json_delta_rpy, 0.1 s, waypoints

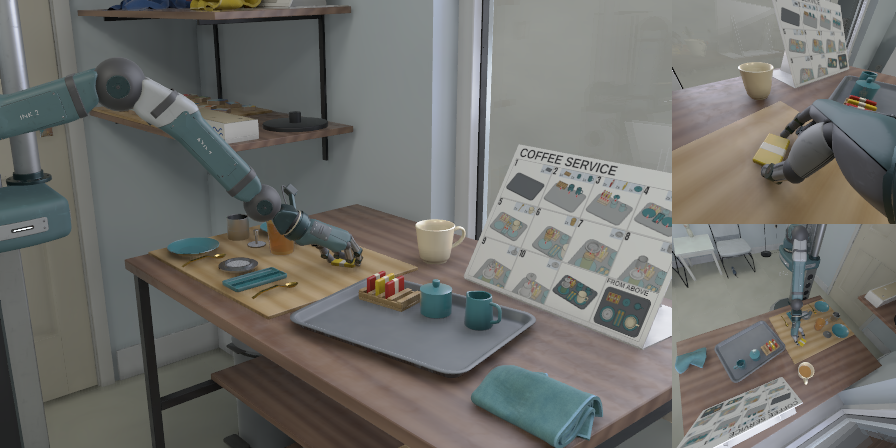R 293 720 23, -30 53 -79, 86 51 1, 33, tips 16 12 124, 16 76 125, 6 44 66. Base. Camera 1595 -168 586, -80 53 -29, 56 83 -2

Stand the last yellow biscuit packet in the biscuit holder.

{"arm": {"position": {"x": 12.2, "y": -1.3, "z": 73.6}, "rotation": {"roll": -0.9, "pitch": -4.7, "yaw": 3.0}, "grip": 0.19, "thumb": {"thumb_x": -0.2, "thumb_y": 12.4, "thumb_z": -1.1}, "index": {"index_x": 0.6, "index_y": -9.5, "index_z": -0.8}, "middle": {"middle_x": 0.0, "middle_y": 1.0, "middle_z": -3.1}}}
